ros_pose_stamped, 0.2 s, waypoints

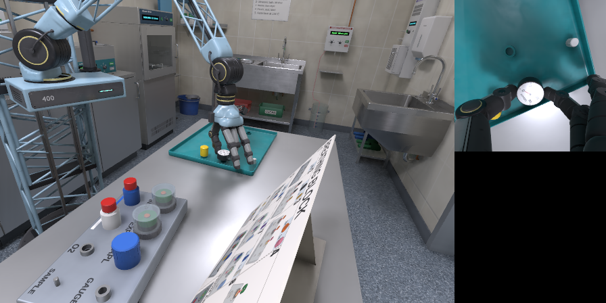R 678 294 43, 5 -1 -100, 98 -22 5, 43, tips 0 -34 175, 30 104 172, 0 32 177, -30 106 170. Base. Camera 1180 -348 439, -55 72 -43, 77 63 6
pose: {position: {x: 0.6776, y: 0.2941, z: 0.0425}, orientation: {x: 0.779, y: 0.626, z: 0.014, w: 0.020}}
gripper: {position: 0.0427}
thumb: {thumb_x: 0.0000, thumb_y: -0.0341, thumb_z: 0.1753}
index: {index_x: 0.0303, index_y: 0.1043, index_z: 0.1719}
middle: {middle_x: 0.0000, middle_y: 0.0319, middle_z: 0.1774}
ring: {ring_x: -0.0303, ring_y: 0.1057, ring_z: 0.1701}
base: {forward: 0.0000, left: 0.0000, turn_left: 0.000}

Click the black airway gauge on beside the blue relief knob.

pose: {position: {x: 0.6785, y: 0.2905, z: 0.0765}, orientation: {x: 0.779, y: 0.626, z: 0.014, w: 0.020}}
gripper: {position: 0.0280}
thumb: {thumb_x: 0.0000, thumb_y: -0.0146, thumb_z: 0.1696}
index: {index_x: 0.0303, index_y: 0.0990, index_z: 0.1749}
middle: {middle_x: 0.0000, middle_y: 0.0029, middle_z: 0.1674}
ring: {ring_x: -0.0303, ring_y: 0.0993, ring_z: 0.1740}
base: {forward: 0.0001, left: 0.0000, turn_left: 0.000}
